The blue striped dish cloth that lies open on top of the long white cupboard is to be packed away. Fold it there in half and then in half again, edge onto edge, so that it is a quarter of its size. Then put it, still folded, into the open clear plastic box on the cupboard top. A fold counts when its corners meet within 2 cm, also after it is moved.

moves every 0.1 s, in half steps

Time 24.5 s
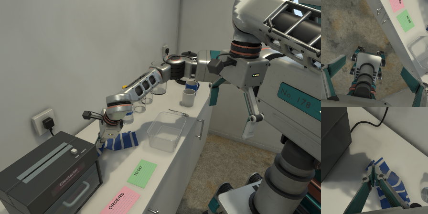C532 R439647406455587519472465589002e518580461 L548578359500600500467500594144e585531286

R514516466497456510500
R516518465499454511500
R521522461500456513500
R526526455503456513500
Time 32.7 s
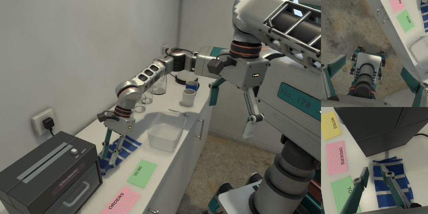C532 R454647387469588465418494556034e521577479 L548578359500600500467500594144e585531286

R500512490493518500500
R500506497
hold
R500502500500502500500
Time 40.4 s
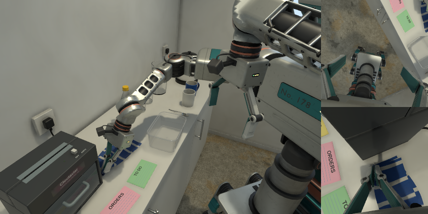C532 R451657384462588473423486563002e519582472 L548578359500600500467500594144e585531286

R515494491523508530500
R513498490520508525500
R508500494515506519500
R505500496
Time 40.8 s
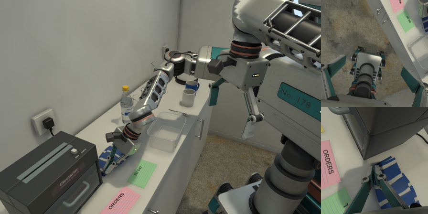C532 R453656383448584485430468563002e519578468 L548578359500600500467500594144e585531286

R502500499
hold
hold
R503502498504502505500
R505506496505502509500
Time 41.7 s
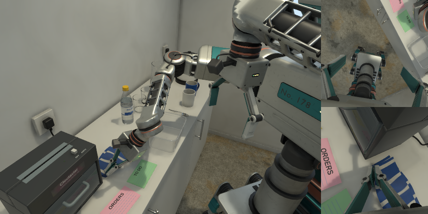C532 R455658382440580491434458563002e518577462 L548578359500600500467500594144e585531286

R506500495505502506500
R506494495502500503524
R515484496
R522476496500500500503
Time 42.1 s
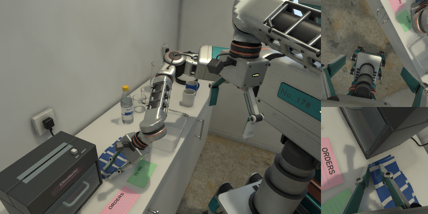C532 R456658381437577494437453562028e518576460 L548578359500600500467500594144e585531286

R524466499496500495500
R524460505494498489500
R515456513489496483500e508474547
R509454518486494478503e511476557
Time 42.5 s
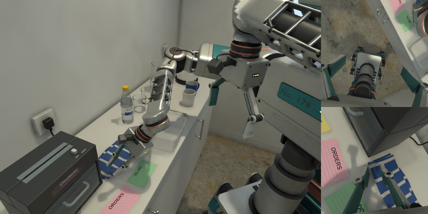C532 R460652381440579492435457563031e518572465 L548578359500600500467500594144e585531286

R503460518484494479500
R503470513488496484500
R500484507493496490500
hold
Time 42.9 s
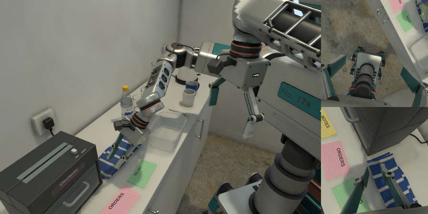C532 R461645384450585483428471563034e520570473 L548578359500600500467500594144e585531286

hold
hold
R499506498499498496503
R498512497497494490505
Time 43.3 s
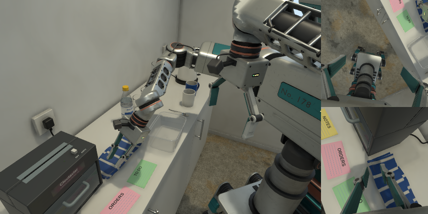C532 R461644384451585482428472563034e520570473 L548578359500600500467500594144e585531286

R495520494492488483500
R494526492490482477508
R493532490488480474500
R493530490486478473500
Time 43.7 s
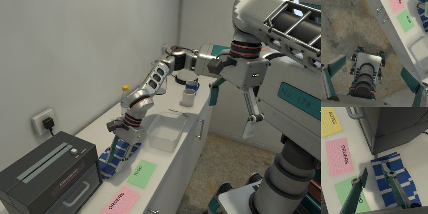C532 R460649382464590474419485557042e520574474 L548578359500600500467500594144e585531286

R494528492487480477500
R495522494488484481500
R498524494493490488500
R498528497498496494503
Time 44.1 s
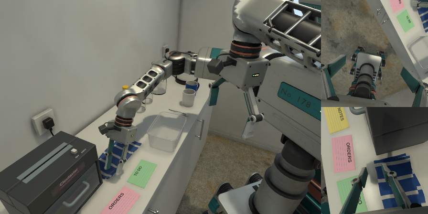C532 R459654381479591465413499549042e520580473 L548578359500600500467500594144e586531286

R500530497499498498503
R502530499500500500503
R503520498
R506510495
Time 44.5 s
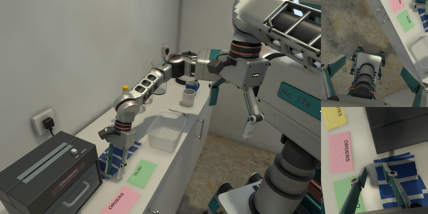C532 R459659381480591464412500548045e519582472 L548578359500600500467500594144e585531286

R510502493
R511500491
R511500491
R510500493
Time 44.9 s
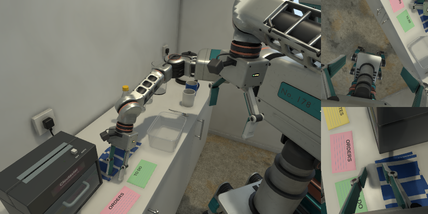C532 R461659379480591464412500548045e519582472 L548578359500600500467500594144e585531286

R506500495
hold
hold
hold
R498488501500500500496
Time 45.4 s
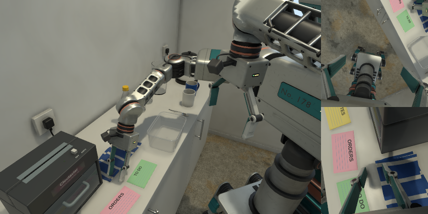C532 R462659379480591464412500548045e519582472 L548578359500600500467500594144e585531286

R492476503501500502491
R479478509502500506500
R470492513503502508493
R474514512
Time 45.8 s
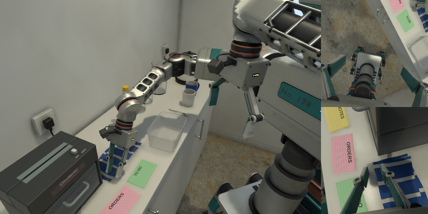C532 R459656380478591465413497548034e519581472 L548578359500600500467500594144e585531286

R486524508501500502495
R497522502
R500510500500500500495
R503502498
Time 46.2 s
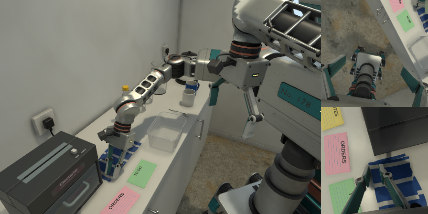C532 R457659381477591466413496548024e519582471 L548578359500600500467500594144e585531286

R506500498500500500495
R506500498
R506500498500500500494
R505500496
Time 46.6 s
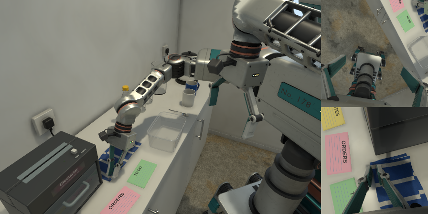C532 R458659380477591466413496548013e519582471 L548578359500600500467500594144e585531286

R506502495
hold
hold
hold
R500500500500500500495
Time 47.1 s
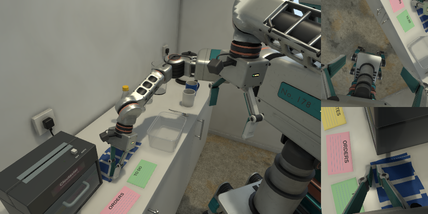C532 R459659380477591466413496548013e519582471 L548578359500600500467500594144e585531286

hold
R500500500500500500495
hold
R498500501500500500495
hold
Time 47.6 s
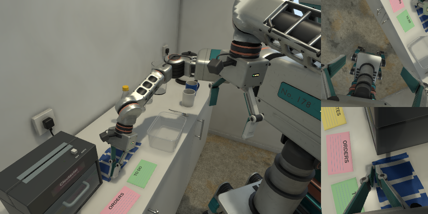C532 R459659380477591466413496548006e519582471 L548578359500600500467500594144e585531286

R500502500
hold
R500502500
R500496500502502503500
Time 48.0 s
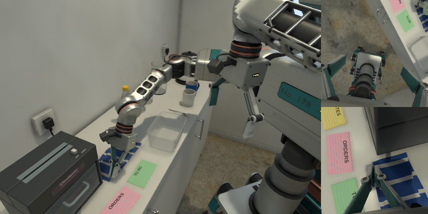C532 R459659380477591466413496548002e519582471 L548578359500600500467500594144e585531286

R500490500503502508500
R502482499507502512500
R502478499507504515500
R506478498509504518500
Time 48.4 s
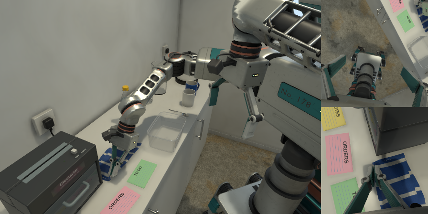C532 R459657380471591469414489550002e519580471 L548578359500600500467500594144e585531286

R509484495507504520500
R509488495506504518500
R509494495504504515500
hold
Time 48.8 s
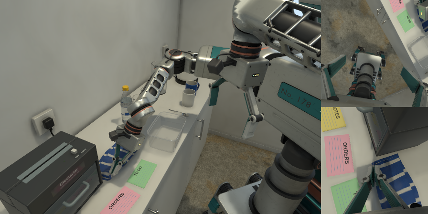C532 R460655379461588473417479551002e519577472 L548578359500600500467500594144e585531286

R503500498501500504500
R500500500
hold
hold
R498494501
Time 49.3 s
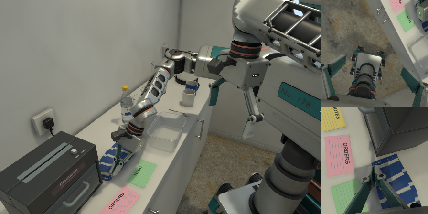C532 R461654379458587474417476551002e519577472 L548578359500600500467500594144e585531286

R500488503
R498482504
R500482503
R500488503
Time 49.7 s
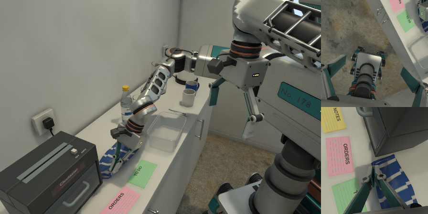C532 R461652380459587474417476551002e520575472 L548578359500600500467500594144e585531286

hold
hold
hold
R503504498504502505500
R506508495507504510500
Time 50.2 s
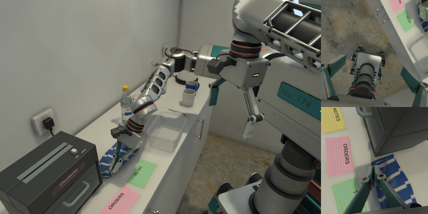C532 R461652380457587475418475551002e520575472 L548578359500600500467500594144e585531286

R513514490512506519500e495486471
R514518489515506523500
R516520485514506525500
R516524485513506520500
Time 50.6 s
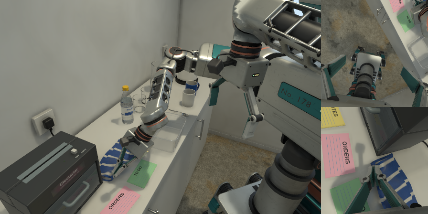C532 R463655377445582484424460552002e519573466 L548578359500600500467500594144e585531286

R513524487511504517500
R513522490508504514500
R508516494
R503508498502502503500
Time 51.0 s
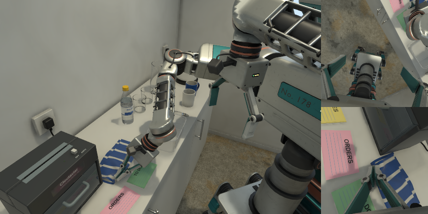C532 R465658376439578488429452551002e518574460 L548578359500600500467500594144e585531286

hold
hold
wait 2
R503494500500500500518
R508488501500500500524
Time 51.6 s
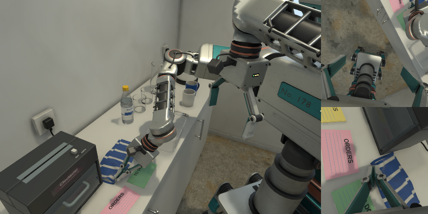C532 R466658376439578489429452551002e518574460 L548578359500600500467500594144e585531286

R519476505
R526466508500498500521
R520460510504488499500
R509464508509478495504
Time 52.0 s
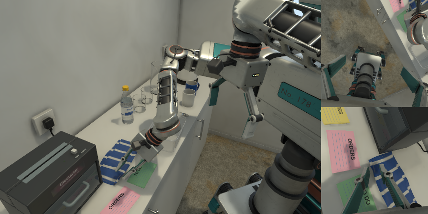C532 R469652377440579487427451548032e518570463 L548578359500600500467500594144e585531286

R494464512514468492500
R487464513515464491503
R482460516515460491500
R483462518515460491504
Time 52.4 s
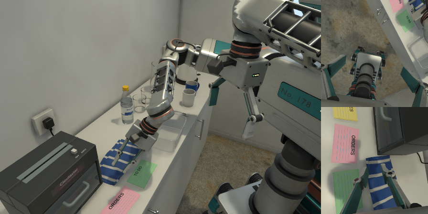C532 R467646380447583482416452525039e520565468 L548578359500600500467500594144e585531286

R481462522514458489500
R482466526516458488500
R487472525517458489500
R489480521517458489503
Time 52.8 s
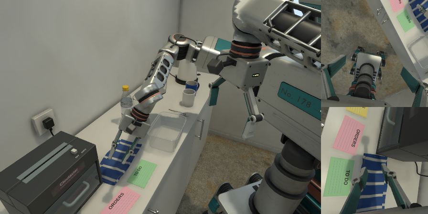C532 R464640384458588479410457498042e522561473 L548578359500600500467500594144e585531286

R492486519515460491500
R492488519515460491500
R493488520515458491500
R493488520517458489503
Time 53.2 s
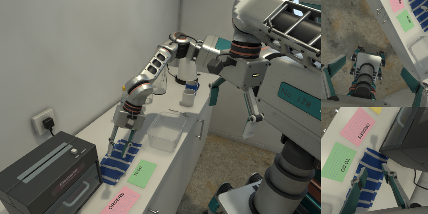C532 R463638387468592478411463475043e522559474 L548578359500600500467500594144e585531286

R494490522517458489500
R494490522517458489500
R495490524515458491500
R494490525517458492503
